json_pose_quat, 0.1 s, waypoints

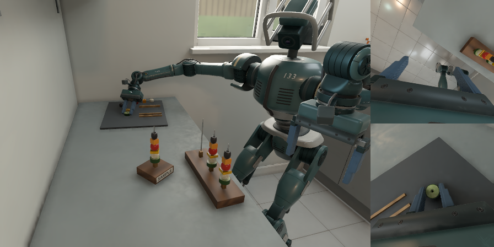R 537 -558 26, 55 45 -71, 63 -77 0, 32. L 512 381 232, 0 0 -100, 0 -100 0, 110. Base. Camera 989 547 508, -55 -72 -42, -80 59 3
{"right": {"position": [0.537, -0.558, 0.026], "rotation": [0.130, -0.870, -0.310, -0.360], "gripper": 0.032}, "left": {"position": [0.512, 0.381, 0.232], "rotation": [0.000, -1.000, 0.000, -0.001], "gripper": 0.110}, "base": [0.000, 0.000, 0.000]}

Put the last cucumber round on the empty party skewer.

{"right": {"position": [0.537, -0.558, 0.041], "rotation": [0.130, -0.871, -0.309, -0.359], "gripper": 0.029}, "left": {"position": [0.512, 0.380, 0.232]}}
